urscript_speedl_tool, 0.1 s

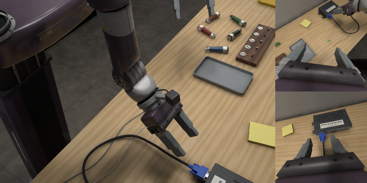R 120 611 427, 63 66 -41, -55 1 -83, 60. L 175 476 803, 12 73 -67, -99 6 -11, 94. Camera 733, 0 71 70, 100 0 0

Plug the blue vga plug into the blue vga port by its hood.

speedl(in_tool([0.005, -0.002, -0.033, 0.00, 0.00, 0.00]), a=5) # right
rq_move(92) # right
speedl(in_tool([0.000, 0.000, 0.000, 0.00, 0.00, 0.00]), a=5) # left
rq_move(0) # left
